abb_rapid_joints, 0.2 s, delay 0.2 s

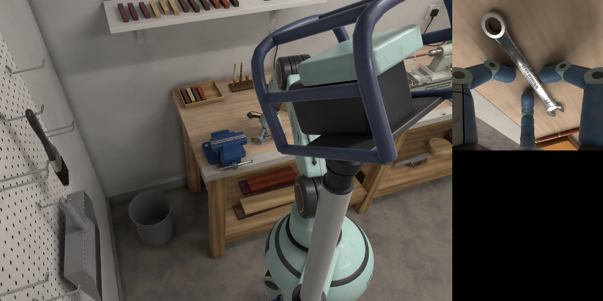R joints 57 55 86 7 36 43, 296 -487 823, 0 0 -100, -27 -96 0, 34, tips 0 -25 132, 21 13 132, -22 12 132. Torso joints 314. Camera -23 635 1935, 29 -63 -72, -90 -44 1
MoveAbsJ [57.4,55.4,85.6,6.8,36.4,43.0], vmax, fine, tool0;
g_MoveTo 33.6;
Set_thumb [0.0,-24.8,132.4];
Set_index [21.0,12.6,132.4];
Set_middle [-21.6,12.5,132.5];
Set_torso [314.4];

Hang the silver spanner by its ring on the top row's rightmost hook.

MoveAbsJ [57.3,55.8,85.5,6.9,36.1,42.9], vmax, fine, tool0;
g_MoveTo 33.9;
Set_thumb [0.0,-24.7,132.4];
Set_index [21.5,12.2,132.5];
Set_middle [-21.7,12.5,132.9];
